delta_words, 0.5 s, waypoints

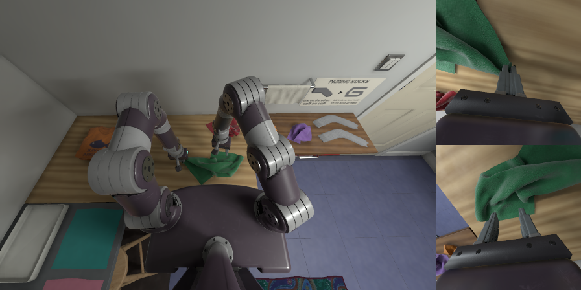R 25 736 375, 5 100 -9, -98 6 19, 44. L -203 773 344, 0 99 11, -100 0 -2, 4. Base. Head 0 60. Camera 1653, 0 87 50, 100 0 0

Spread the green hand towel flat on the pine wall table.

R left 25 up 7 near 7 ccw 6 L left 30 up 2 away 47 tipnear 3 close 4 B500500500
